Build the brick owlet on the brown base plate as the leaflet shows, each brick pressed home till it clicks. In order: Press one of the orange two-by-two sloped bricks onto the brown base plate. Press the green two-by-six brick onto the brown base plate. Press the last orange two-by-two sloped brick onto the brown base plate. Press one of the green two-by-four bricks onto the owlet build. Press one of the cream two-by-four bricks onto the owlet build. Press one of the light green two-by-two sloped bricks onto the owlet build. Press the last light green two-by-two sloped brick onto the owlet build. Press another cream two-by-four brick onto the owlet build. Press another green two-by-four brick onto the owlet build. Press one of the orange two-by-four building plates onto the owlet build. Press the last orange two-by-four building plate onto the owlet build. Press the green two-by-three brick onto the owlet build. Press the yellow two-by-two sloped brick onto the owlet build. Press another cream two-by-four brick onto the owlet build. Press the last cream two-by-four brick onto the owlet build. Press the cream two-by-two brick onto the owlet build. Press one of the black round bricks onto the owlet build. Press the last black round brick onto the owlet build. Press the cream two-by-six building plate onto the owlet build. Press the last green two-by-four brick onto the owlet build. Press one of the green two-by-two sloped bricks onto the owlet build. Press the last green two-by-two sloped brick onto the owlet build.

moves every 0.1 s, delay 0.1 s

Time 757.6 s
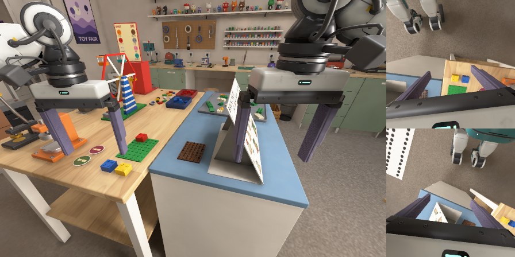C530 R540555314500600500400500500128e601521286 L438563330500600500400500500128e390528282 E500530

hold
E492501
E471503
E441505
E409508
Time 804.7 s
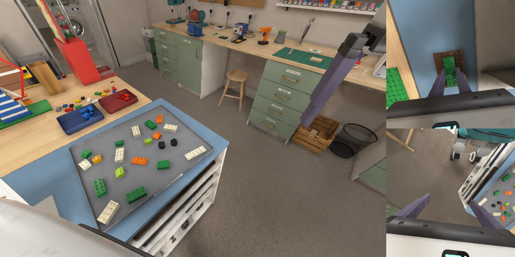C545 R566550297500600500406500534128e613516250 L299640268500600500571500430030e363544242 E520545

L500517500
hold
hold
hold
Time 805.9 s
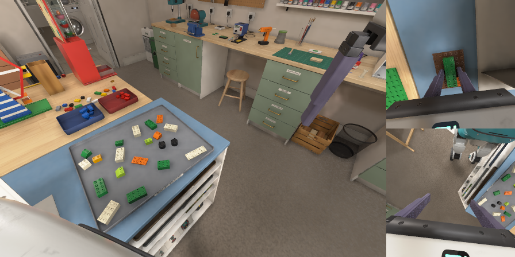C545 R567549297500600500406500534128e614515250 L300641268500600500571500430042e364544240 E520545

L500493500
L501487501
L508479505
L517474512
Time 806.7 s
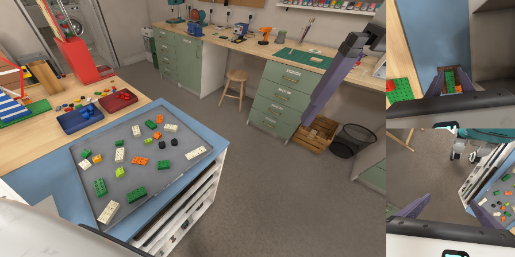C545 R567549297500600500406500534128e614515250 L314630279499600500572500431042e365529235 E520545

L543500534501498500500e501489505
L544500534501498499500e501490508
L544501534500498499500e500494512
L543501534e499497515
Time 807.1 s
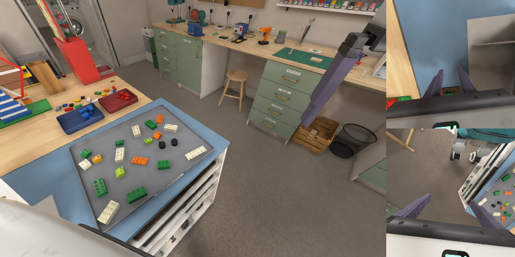C545 R567549297500600500406500534128e614516250 L333630294499600500574500433045e365523237 E520545

L543501534500499499500e499499517
L543501534e499501519
L543501534500498500500e499504520
L544500534e499507523
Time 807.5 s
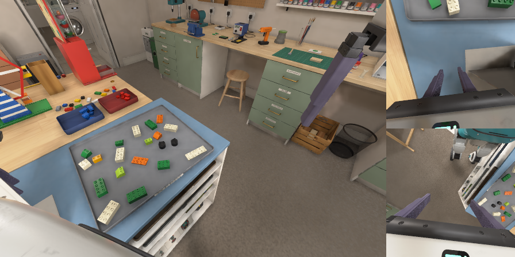C545 R567549297500600500406500534128e614515250 L353630309500600500575500434045e365523245 E520545

L544500533500498500500e499511524
L543501533
L544501533501499499500
L545501532501499499500
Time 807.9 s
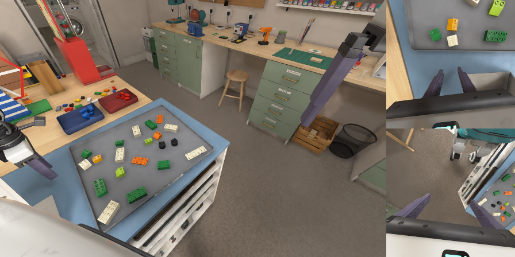C545 R567550297500600500406500534128e614516250 L372630324499600500577500436045e365527256 E520545

L545500531500498500500
L546500530500498500500
L547500529
L547500529500499500500
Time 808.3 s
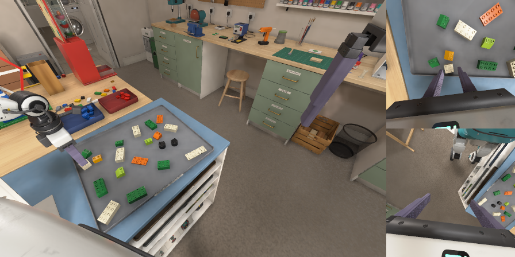C545 R567550297500600500406500534128e614516250 L392630337500600500578500438045e367535270 E520545

L546500529500498500500
L546501529
L546501529501499500500
L547500530501498500500
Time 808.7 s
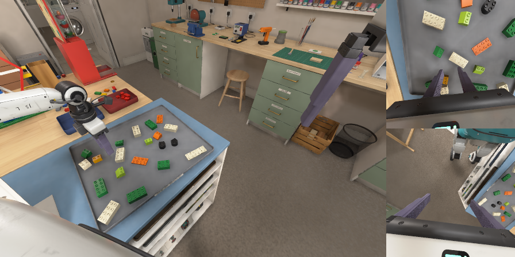C545 R567550297500600500406500534128e614516250 L410631349500600499579500439045e374545286 E520545

L547500530e531513537
L546500529500499500500
L546500529500499500500
L546501529501498499500
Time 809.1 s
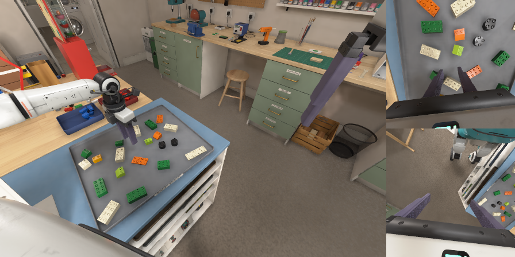C545 R567549297500600500406500534128e614515250 L433630363500600499581500441045e388551302 E520545

L544501528
L540502525501499500500
L531504519
L520506513
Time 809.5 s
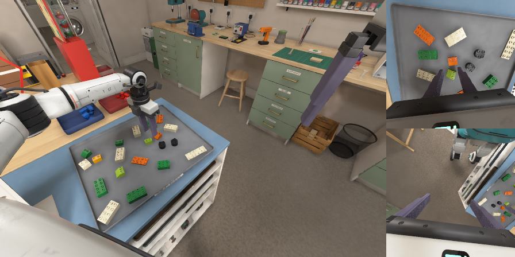C545 R567549297500600500406500534128e614515250 L452631375500600499582499443045e406555314 E520545

L509505507
L503503502
hold
L500501500
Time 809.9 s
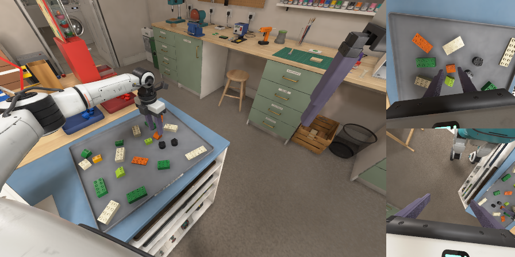C545 R567549297500600500406500534128e614515250 L456633377500600500582500443045e412557317 E520545

hold
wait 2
L500505500
L500511499
L500514499
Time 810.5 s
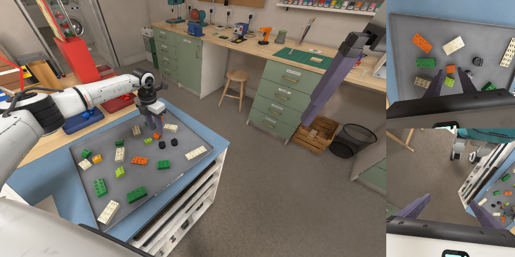C545 R567549297500600500406500534128e614515250 L456634377500600500582500443045e412557317 E520545

L500514500
L500510500
L500506500
L500503500
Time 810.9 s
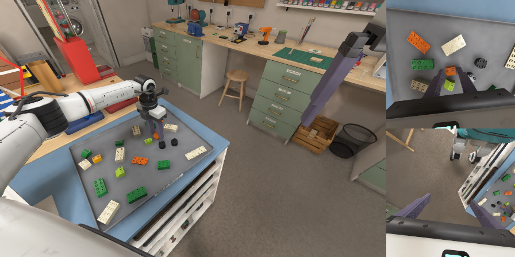C545 R567549297500600500406500534128e614515250 L456640377500600500582500443045e413559317 E520545

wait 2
L500500500500500500460
L500500500500500500460
L500500500500500500460
hold
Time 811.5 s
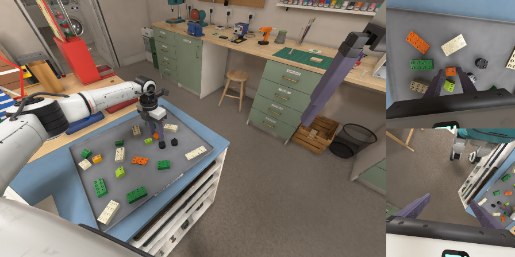C545 R567549297500600500406500534128e614515250 L456640377500600500582500443045e413560317 E520545

L500500500500500500461
hold
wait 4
L500494500
L499486500
